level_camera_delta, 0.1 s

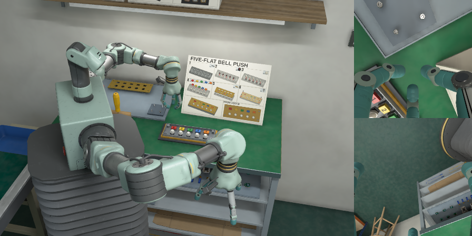R 147 978 871, 0 100 0, -30 0 96, 142, tips 0 -82 147, 71 41 147, -71 41 147. L -21 1176 1683, 1 100 6, 18 -6 98, 26, tips 0 21 147, 19 -10 146, -18 -11 146. Base. Camera 1254, 0 60 80, 100 0 0

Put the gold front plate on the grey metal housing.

R500500500500500500500 L448500549498501500535t500521500i518489500m482490500 B500500500
